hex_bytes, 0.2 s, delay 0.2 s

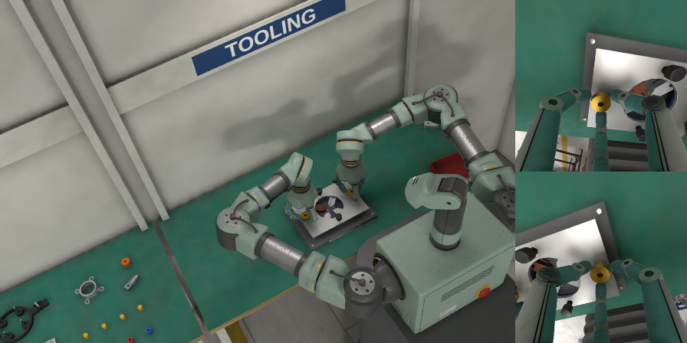R 82 1472 1106, 0 100 -1, 93 0 -37, 34, tips 0 -25 146, 22 12 147, -22 12 147. L -76 1472 1029, 0 100 0, 42 0 91, 33, tips 0 25 146, 22 -13 147, -21 -12 146. Base. Camera 1535, -12 76 64, 99 16 0

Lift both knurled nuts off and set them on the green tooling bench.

7F98017FC7FD7FCDAFC28800800800800800800800800800800800800806801DAFC38800800800800800800800800800800800800
